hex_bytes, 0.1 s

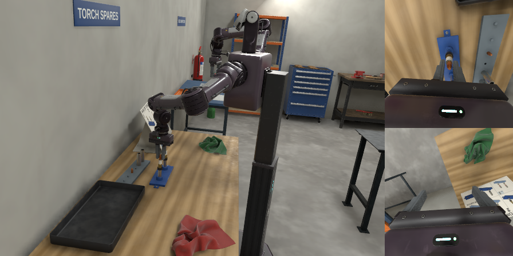R 178 329 2181, 0 100 0, -40 0 -92, 110. L -114 636 1430, 0 100 0, -94 0 34, 19. Base. Camera 775, 2 32 95, 100 -7 0

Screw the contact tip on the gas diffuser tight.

80080080080080080000080280180480180255FD3B800800800
